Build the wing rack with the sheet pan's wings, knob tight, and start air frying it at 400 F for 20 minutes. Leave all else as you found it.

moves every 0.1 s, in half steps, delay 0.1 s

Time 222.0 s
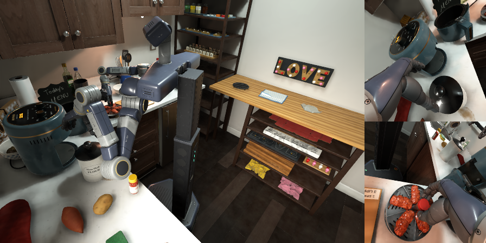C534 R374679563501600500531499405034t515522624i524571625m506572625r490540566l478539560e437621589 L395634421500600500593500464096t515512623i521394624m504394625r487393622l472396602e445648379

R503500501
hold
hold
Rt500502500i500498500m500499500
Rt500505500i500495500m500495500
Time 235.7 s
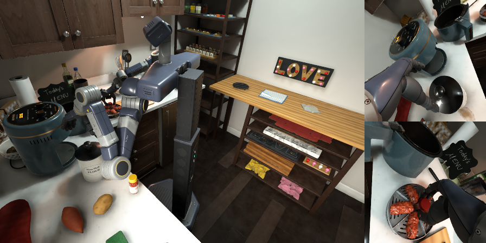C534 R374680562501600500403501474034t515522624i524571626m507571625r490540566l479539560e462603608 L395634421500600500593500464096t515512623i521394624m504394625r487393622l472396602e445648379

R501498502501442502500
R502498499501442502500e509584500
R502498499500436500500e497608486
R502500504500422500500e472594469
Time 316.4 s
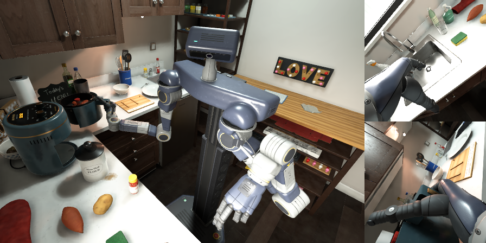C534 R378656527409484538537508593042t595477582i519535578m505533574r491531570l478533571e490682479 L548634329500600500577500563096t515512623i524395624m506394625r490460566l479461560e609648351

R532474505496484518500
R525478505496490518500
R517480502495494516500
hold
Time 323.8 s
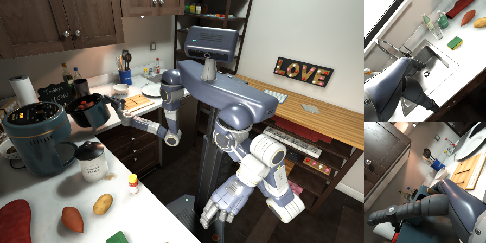C534 R385655530404493527527498596042t595477582i519534578m505533575r491530570l476536569e498683476 L539634329500600500582500557096t515512623i524395624m506394625r490460566l479461560e602648346

hold
hold
hold
hold
R506486499493500517500
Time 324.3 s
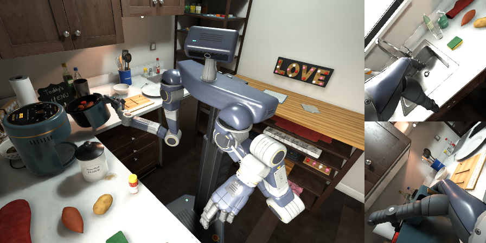C534 R385655530404493527527498596042t595477582i519534578m505533575r491530570l476536569e498683476 L539634329500600500582500557096t515512623i524395624m506394625r490460566l479461560e602648346

R508486498491500521500
R509488500490500524500
R510488502489500526500
R512488501488500529500
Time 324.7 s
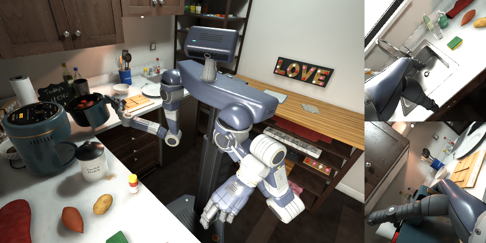C534 R385655530405488527527502596042t595477582i519534578m505533575r491530570l476536569e499683475 L539634329500600500582500557096t515512623i524395624m506394625r490460566l479461560e602648346

R512488501487502532500
R512490501486502530500
R509488500488500529500
R509488500489500526500
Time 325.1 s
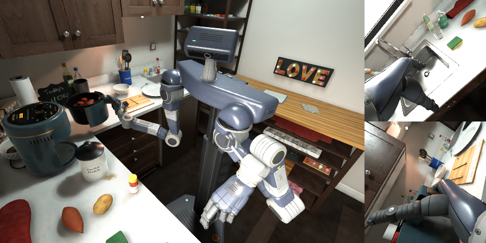C534 R387656530407478529527509596042t595477582i519534578m505533575r491530570l476536569e500683475 L539634329500600500582500557096t515512623i524395624m506394625r490460566l479461560e602648346

R507488501491500521500
R507488501491500518500
hold
R504484500492500520500
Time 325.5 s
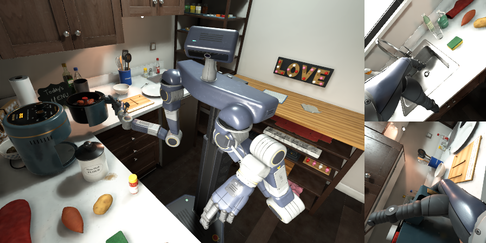C534 R387656530407476529527512596042t595477582i519534578m505533575r491530570l476536569e500683474 L539634329500600500582500557096t515512623i524395624m506394625r490460566l479461560e602648346

R504484500
R504484500492500520500
R504486500491500518500
hold
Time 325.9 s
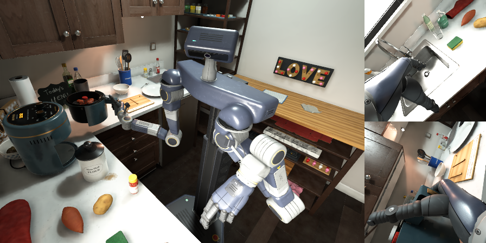C534 R387656530408474529527514595042t595477582i519534578m505533575r491530570l476536569e499683475 L539634329500600500582500557096t515512623i524395624m506394625r490460566l479461560e602648346

hold
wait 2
R507484501
R509480500
R510478497
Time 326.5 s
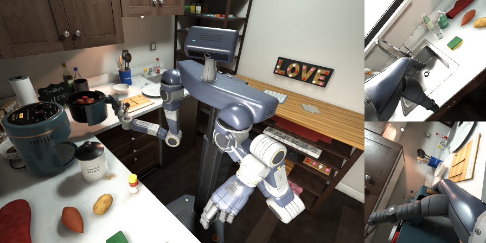C534 R387655530408474529527514595042t595477582i519534578m505533575r491530570l476536569e500683475 L539634329500600500582500557096t515512623i524395624m506394625r490460566l479461560e602648346

R508478498493500517500
R506482499492500520500
hold
R506486499493500517500
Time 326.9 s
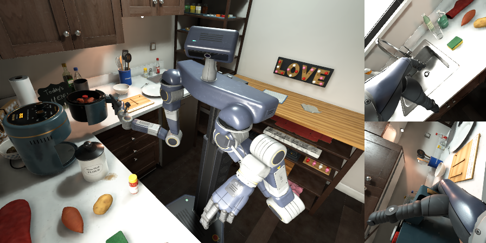C534 R388654530409472530526515595042t595477582i519534578m505533575r491530570l476536569e500683475 L539634329500600500582500557096t515512623i524395624m506394625r490460566l479461560e602648346

R504486500493500517500
R504484500 B498502501
R504484500493500517500 B491509502
B480519504
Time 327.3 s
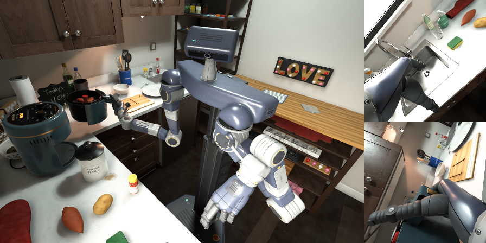C534 R388655529409472530526515595042t595477582i519534578m505533575r491530570l476536569e502683474 L540634329501600500582499558096t515512623i524395624m506394625r490460566l479461560e604648346

B470529506
B463536507
B460539508
B460538508
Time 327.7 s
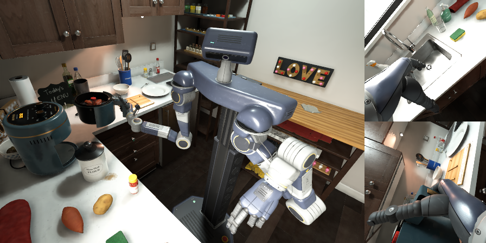C534 R410654522408471528524516596042t595477582i519535578m505533575r491531570l476536569e523683469 L566634325500600500580500559096t515512623i524395624m506394625r490460566l479461560e628648345

B464533507
B472526506
B482517504
B493508502
